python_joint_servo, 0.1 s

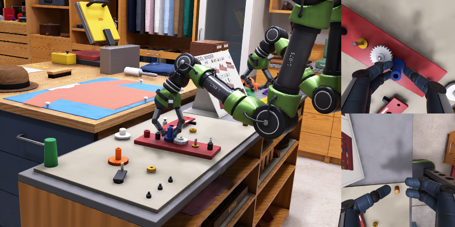R joints 25 -11 143 16 -98 160, 364 -323 154, -6 0 -100, -100 -4 6, 25, tips 0 -22 129, 12 21 131, -12 21 131. L joints -12 4 111 -24 -88 -143, 505 176 63, -8 -1 -100, 85 52 -8, 20, tips 0 19 146, 12 -19 147, -12 -17 147. Torso joints 653. Base. Camera -113 1282 480, 47 -84 -27, -87 -50 5
right.servo_j([0.434, -0.188, 2.494, 0.279, -1.711, 2.796])
right.gripper.move(0.025)
right.move_thumb(0.000, -0.022, 0.129)
right.move_index(0.012, 0.021, 0.131)
right.move_middle(-0.012, 0.021, 0.131)
left.servo_j([-0.202, 0.065, 1.936, -0.426, -1.533, -2.490])
left.gripper.move(0.020)
left.move_thumb(0.000, 0.019, 0.146)
left.move_index(0.012, -0.019, 0.147)
left.move_middle(-0.012, -0.017, 0.147)
torso.move(0.653)
base.move(0.000, 0.000, 0.000)

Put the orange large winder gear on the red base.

right.move_thumb(0.000, -0.021, 0.130)
right.move_middle(-0.012, 0.020, 0.131)
left.servo_j([-0.203, 0.070, 1.947, -0.427, -1.548, -2.496])
left.gripper.move(0.021)
left.move_index(0.012, -0.019, 0.146)
left.move_middle(-0.012, -0.019, 0.147)
